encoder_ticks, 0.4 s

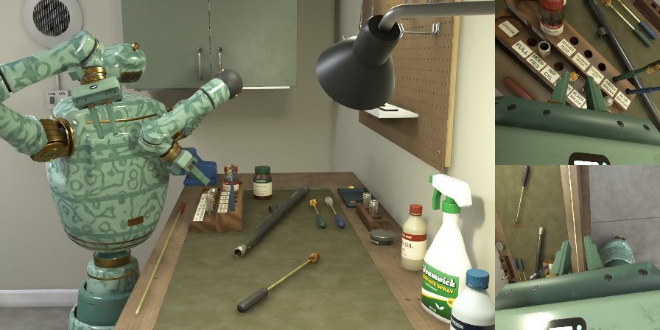R joints 142 55 -89 116 -115 125 -121, 426 -247 1222, 37 0 -93, -61 -76 -24, 24. L joints 129 3 -111 123 -121 132 -41, 346 120 1024, 25 66 -71, 96 -27 9, 28. Torso joints 287. Base. Camera 1545 -929 1397, -68 71 -20, 72 69 -1
3662,2679,1030,3366,735,3471,672,24,3514,2081,790,3452,669,3547,1579,28,287,0,0,2048

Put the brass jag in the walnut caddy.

3663,2680,1030,3366,735,3472,671,24,3586,2345,747,3514,614,3553,1626,28,286,0,0,2048
